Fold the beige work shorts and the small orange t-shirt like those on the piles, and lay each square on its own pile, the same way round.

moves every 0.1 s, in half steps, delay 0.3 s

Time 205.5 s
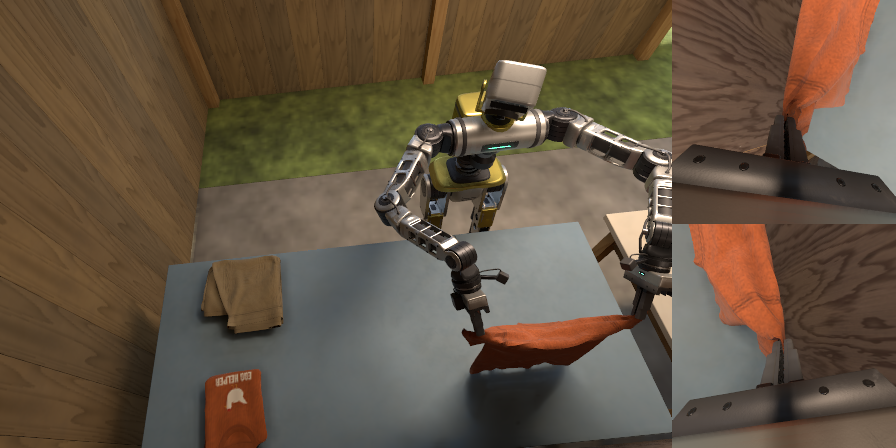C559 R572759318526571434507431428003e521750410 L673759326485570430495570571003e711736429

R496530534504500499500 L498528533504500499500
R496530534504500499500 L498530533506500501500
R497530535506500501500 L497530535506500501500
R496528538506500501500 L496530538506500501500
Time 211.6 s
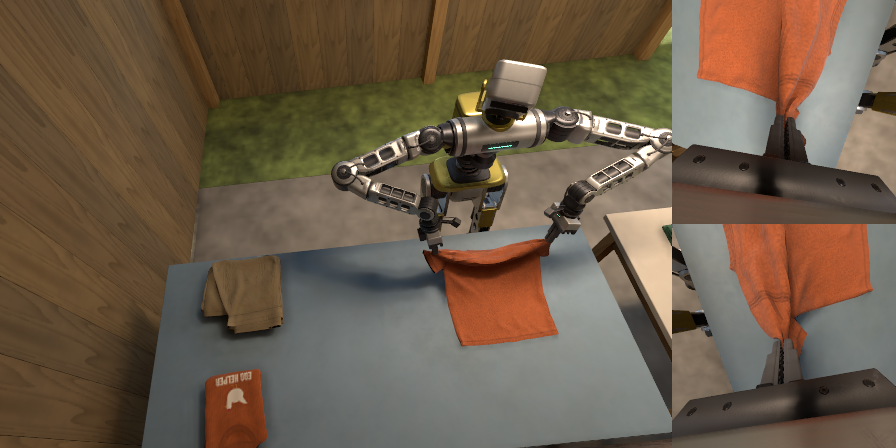C559 R565821409523595477508475403003e487761451 L665821417481595474492525597003e738753465

R498498526516500502500 L498498526516500502500
R498498526516500502500 L498500526516500502500
R498498526516500502500 L497500524516500502500
R498500526516500502500 L498500526517500501500
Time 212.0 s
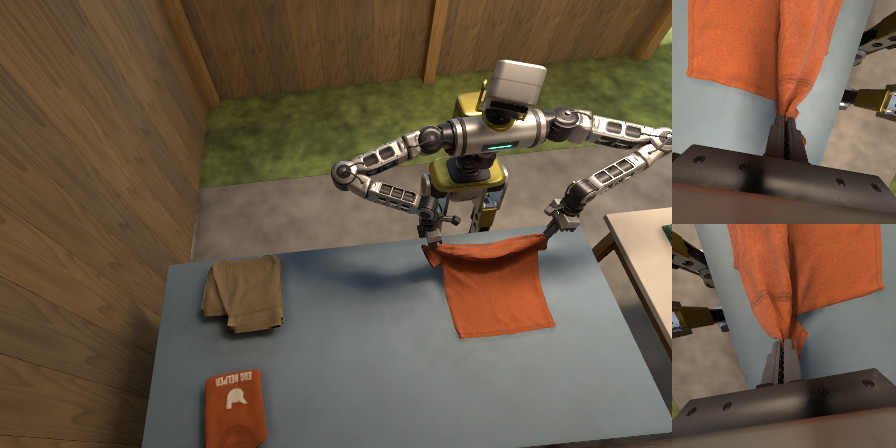C559 R564820414522597487509485402003e487760451 L665820422480597484492515599003e738753465

R498500526517500501500 L498498526517500501500
R498500526517500501500 L498498526516500502500
R498500526517500503500 L497500528516500502500
R497500528517500503500 L497502528517500501500e501492494
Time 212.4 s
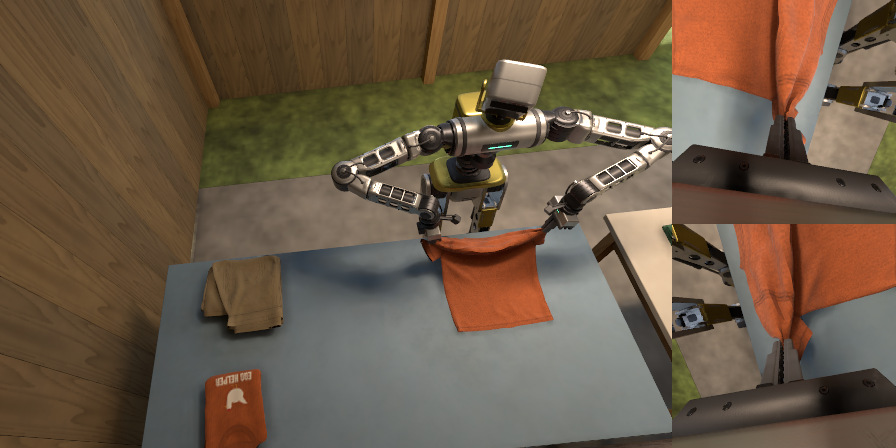C559 R564820420521598499509497400003e487760450 L664820428479598496492503600003e737752465

R496500531517500501500 L497502528518500502500
R496502531517500501500 L497500528518500502500
R497504528518500502500 L498502530517500501500
R499504527518500502500e503498491 L497504528517500501500
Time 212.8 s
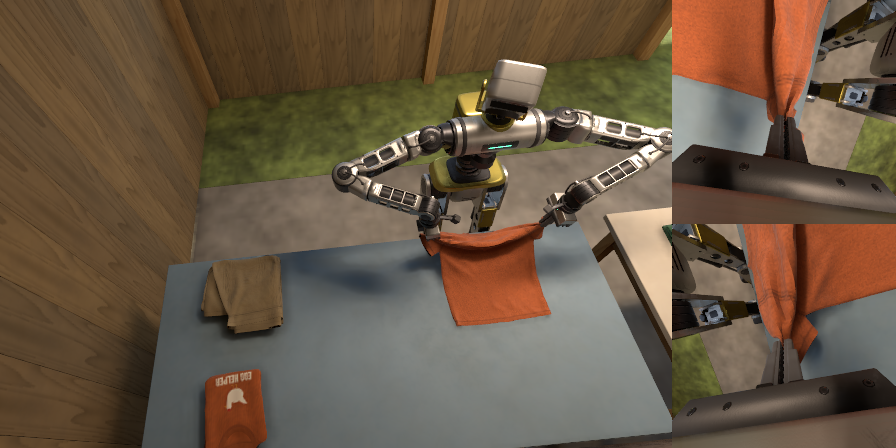C559 R563820425519597511509510401003e487761449 L664820434478597508492490599003e737752464

R498506526516500502500 L498506526517500501500
R496508519513500501500 L498508523514500503500
R497512517510500501500 L498510518510500501500
R499522513 L499520513504500499500
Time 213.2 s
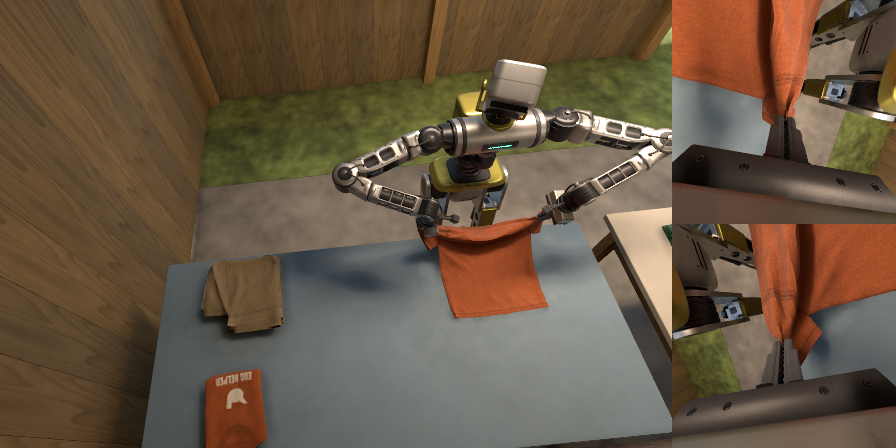C559 R563820431519596523508522403003e487761449 L663820439477596519492479597003e737752463

R499532510498500501500 L498532508498500501500
R500542507496500501500 L500542507496500501500
R499548506 L500548507
R499550503497500499500 L499550506497500499500
